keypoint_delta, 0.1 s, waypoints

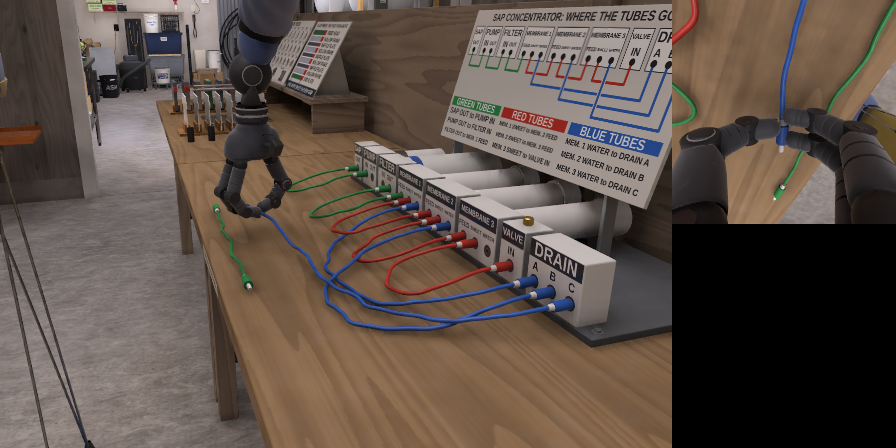R -156 352 1098, -1 100 1, -79 0 -61, 3, tips 0 -16 159, 15 7 161, -15 13 160. Base. Camera 391, 0 32 95, 100 0 0

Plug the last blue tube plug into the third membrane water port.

R565464454500500490502500505t500517490i500485491m500486492 B500500500
